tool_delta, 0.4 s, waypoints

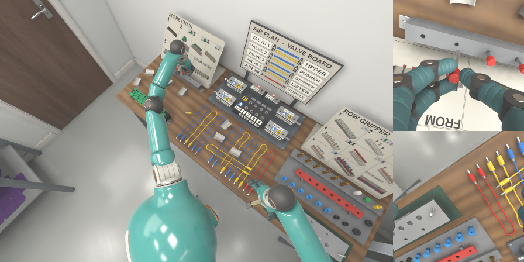R 208 817 20, 0 100 0, -35 0 94, 126, tips 0 -75 146, 12 74 147, -12 74 147. L -106 921 739, 10 98 20, -89 0 46, 1, tips 0 9 145, 12 -10 146, -12 -9 146. Base. Camera 1905, -5 93 36, 100 6 0

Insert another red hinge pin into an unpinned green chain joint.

R501500500 L539513482502484536499t500493497i500506498m500504498 B500500500
